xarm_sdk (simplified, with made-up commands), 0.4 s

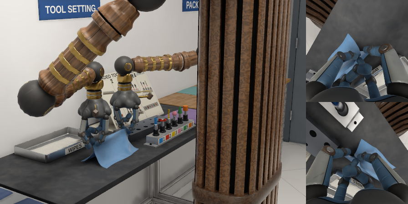R 479 -191 88, 0 -2 -100, 4 100 -2, 0, tips 0 -39 179, 14 0 179, 0 -26 113, -6 0 175. L 483 9 88, -2 3 -100, 5 100 3, 0, tips 0 40 179, 9 0 177, 0 26 113, -11 0 178. Base. Camera -569 1227 648, 52 -82 -24, -84 -54 0
right.set_servo_cartesian([478.7, -191.2, 87.7, -178.8, -0.1, 177.7])
right.set_gripper_position(0)
right.move_thumb(0.0, -39.5, 179.0)
right.move_index(14.0, 0.2, 178.9)
right.move_middle(-0.2, -25.7, 113.3)
right.move_ring(-6.0, 0.0, 175.4)
left.set_servo_cartesian([482.5, 8.8, 88.3, 178.2, -1.4, 177.3])
left.set_gripper_position(0)
left.move_thumb(0.0, 39.7, 179.3)
left.move_index(9.3, 0.2, 176.7)
left.move_middle(0.0, 26.0, 113.1)
left.move_ring(-11.1, -0.4, 177.6)
base.move(0.0, 0.0, 0.0)

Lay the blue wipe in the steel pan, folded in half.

right.set_servo_cartesian([479.5, -191.5, 92.4, -178.7, -0.1, 177.7])
right.move_index(3.2, 0.2, 173.0)
right.move_middle(-0.2, -25.8, 113.2)
right.move_ring(-0.7, 0.0, 172.4)
left.set_servo_cartesian([483.1, 9.0, 93.3, 178.2, -1.5, 177.3])
left.move_index(1.3, 0.2, 171.9)
left.move_middle(0.0, 25.9, 112.8)
left.move_ring(-1.4, -0.5, 171.8)
